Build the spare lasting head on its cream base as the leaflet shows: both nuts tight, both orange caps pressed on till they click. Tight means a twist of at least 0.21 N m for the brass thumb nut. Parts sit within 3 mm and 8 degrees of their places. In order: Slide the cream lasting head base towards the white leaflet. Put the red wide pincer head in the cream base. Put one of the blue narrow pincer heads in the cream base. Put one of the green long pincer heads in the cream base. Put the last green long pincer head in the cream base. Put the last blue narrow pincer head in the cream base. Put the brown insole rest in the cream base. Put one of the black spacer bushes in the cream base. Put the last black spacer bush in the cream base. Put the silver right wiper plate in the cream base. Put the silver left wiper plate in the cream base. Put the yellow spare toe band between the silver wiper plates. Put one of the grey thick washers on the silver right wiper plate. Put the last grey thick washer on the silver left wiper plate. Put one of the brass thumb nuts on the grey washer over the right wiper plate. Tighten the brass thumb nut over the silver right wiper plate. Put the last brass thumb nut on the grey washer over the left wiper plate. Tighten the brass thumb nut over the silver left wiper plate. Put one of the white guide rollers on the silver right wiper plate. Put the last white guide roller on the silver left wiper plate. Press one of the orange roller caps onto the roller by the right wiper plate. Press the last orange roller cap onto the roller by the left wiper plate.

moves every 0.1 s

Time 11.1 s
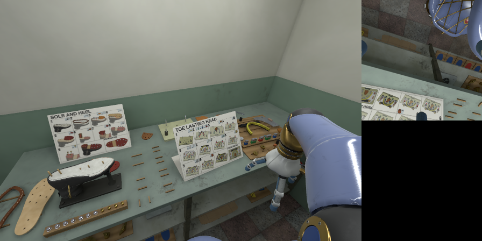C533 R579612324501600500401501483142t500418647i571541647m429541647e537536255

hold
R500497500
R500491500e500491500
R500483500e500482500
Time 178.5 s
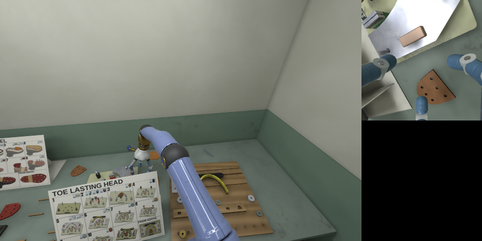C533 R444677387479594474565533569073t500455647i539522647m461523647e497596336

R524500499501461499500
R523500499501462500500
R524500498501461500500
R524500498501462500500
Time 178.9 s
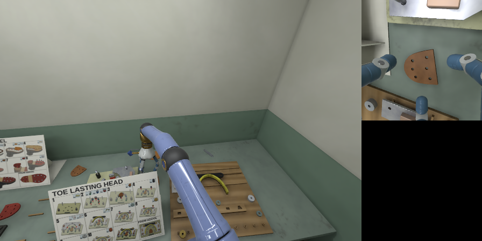C533 R453677386493595469525532592073t500455647i539522647m461523647e497600337

R524500498501461500500
R523500498501462500500
R523500497501462500500
R523499497501462500500
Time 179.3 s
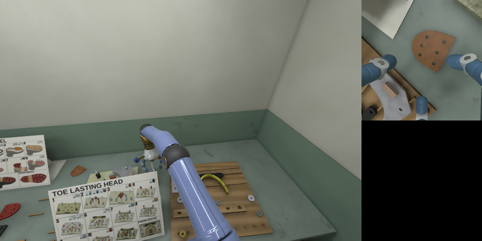C533 R464677386511596473467530590073t500455647i539522647m461523647e498595336

R524499497501461501500
R525500498501461501500
R525500498501462501500
R524500497501462501500
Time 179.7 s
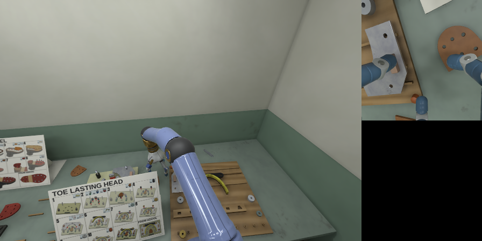C533 R475677385522596484424528559073t500455647i539522647m461522647e502584333

R524501497500462501500
R524505497500462501500
R524509498500464501500
R520513498500470501500
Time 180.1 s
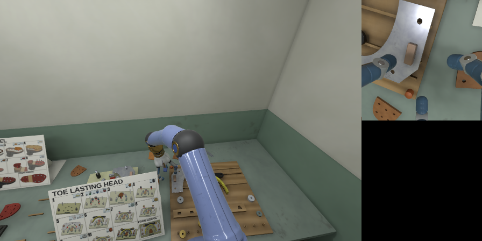C533 R484679384526597496405526517073t500455647i539522647m461522647e508575330

R513517498500480501500
R507515499499489500500
R502508500
R500502500500499500500
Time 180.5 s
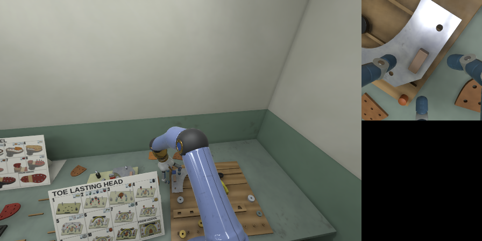C533 R489685384526597502404526491073t500455647i539522647m461522647e510575331

R500500499
hold
hold
R499509503
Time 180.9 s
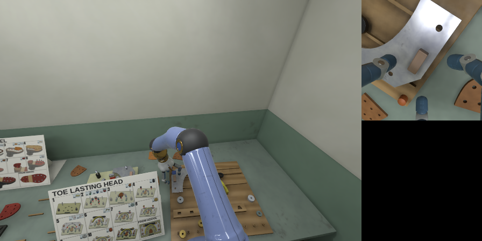C533 R488685384525597502404525491073t500455647i539522647m461522647e510574331

R498518505
R498522504
R499519501
R500511500
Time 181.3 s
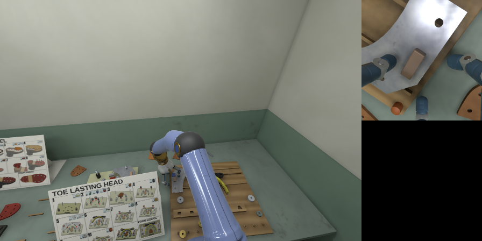C533 R488693385525597502404526491073t500455647i539522647m461522647e508580334

hold
hold
Rt500503500i498499500m502498500
Rt500508500i493496500m507496500
Rt500512500i490494500m510494500
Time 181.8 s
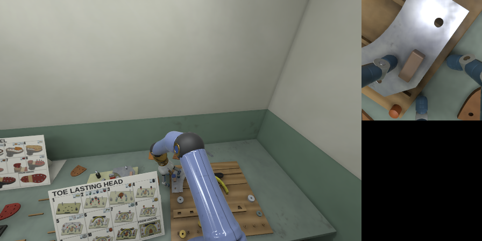C533 R488694386525597502404525491071t500457647i538522647m462522647e508581334

Rt500512500i489494500m511494500
Rt500512500i489494500m511493500
Rt500499500i489494500m511492500
Rt500499499i489494500m512491499
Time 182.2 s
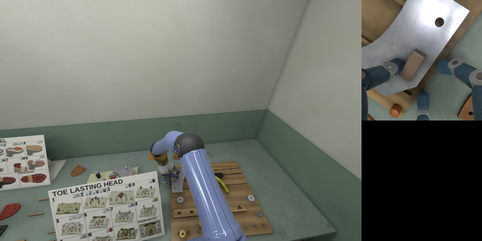C533 R488694386525597503404525491049t500467648i524514647m470520648e508580334

Ri489493500m513489498
Ri495497500m514489498
Ri495497500m514488498
R502500499500501499500t500505499i495497497m508491495
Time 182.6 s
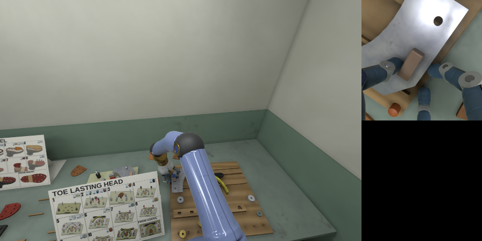C533 R487694386525597503404525491039t500464647i515509647m477518650e508580334

Rt500517495i482490489m520483487
Rt500529489i471483477m533475474
Rt500536482i468481469m540471465
Rt500532484i473479472m526481476
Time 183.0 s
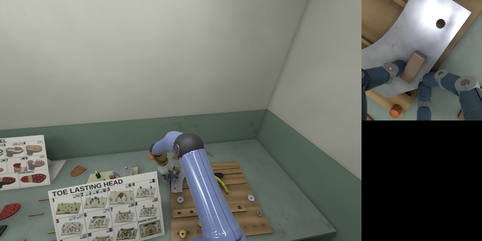C533 R488694386526597503404526491018t500470645i503508642m492509641e508581334

Rt500533483i473478472m526480476
hold
hold
hold
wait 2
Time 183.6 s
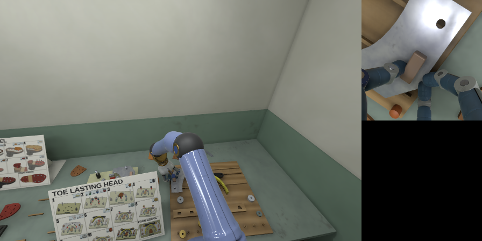C533 R488694385526596502404526491018t500470645i503508642m493509642e508581334

R499500499
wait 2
R499492500
R500483500
R500470500
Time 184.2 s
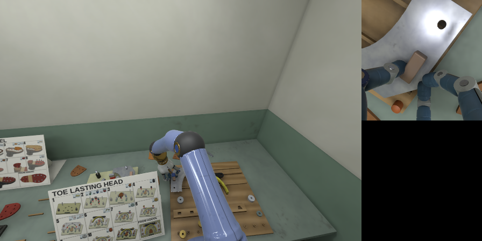C533 R488690385525597502404526492017t500470645i502508642m493508641e509579333

R501460500
R499450500
R499446500
R500446500
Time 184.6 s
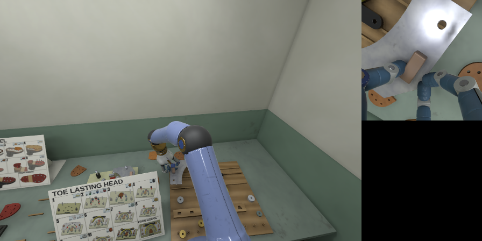C533 R488670385525597503404525492017t500470645i502508642m493508641e512569327

R501446500
R500446500
R499446500
R499446500
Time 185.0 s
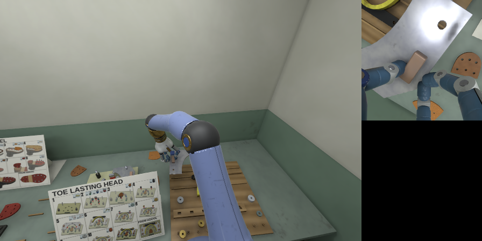C533 R488652385525597503403525492017t500470645i502508642m493508641e515561321

R500446500
R500447500
R500447500
R500449500
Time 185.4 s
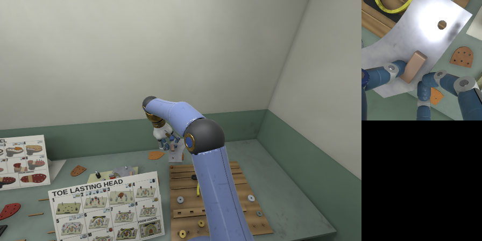C533 R488630385525597502404525492017t500470645i502508642m493508641e516557316

R500452500
R500462499
R500474499
R500486500
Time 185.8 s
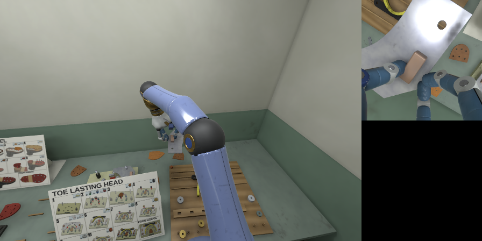C533 R488614385525597502404525492017t500470645i502508642m493508641e515556315

hold
hold
hold
B499500500
B493503500
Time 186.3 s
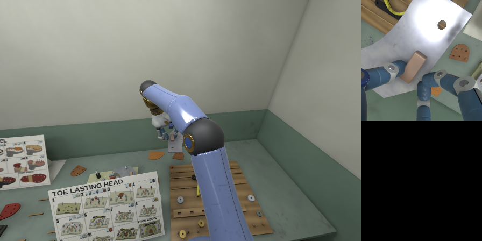C533 R488614385525597502404525492017t500470645i502508642m493508641e515556315

B484508500
B476512500
R499497497 B476512500
B483508500
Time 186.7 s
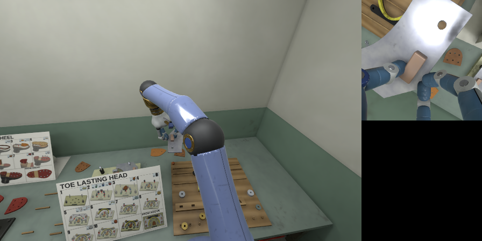C533 R488613386525597502404525492017t500470645i502508642m493508641e515556316

R501499501 B493505500
B499506500
B500511500
B500516500
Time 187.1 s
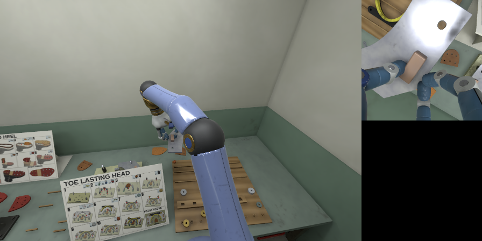C533 R488614385525597502404525492017t500470645i502508642m493508641e515556315

B500522500
R500498500 B500528500
B500534500
B501539500
